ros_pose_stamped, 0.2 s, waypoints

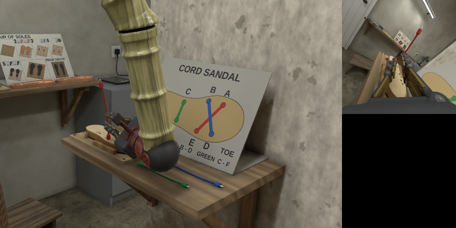R 553 98 104, 21 98 -1, 69 -14 71, 14. Camera -31 -711 407, 69 67 -26, 71 -71 4
pose: {position: {x: 0.5528, y: 0.0984, z: 0.1043}, orientation: {x: -0.338, y: -0.625, z: -0.676, w: 0.196}}
gripper: {position: 0.0140}

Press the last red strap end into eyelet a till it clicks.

pose: {position: {x: 0.5477, y: 0.0973, z: 0.1130}, orientation: {x: -0.211, y: -0.670, z: -0.711, w: 0.043}}
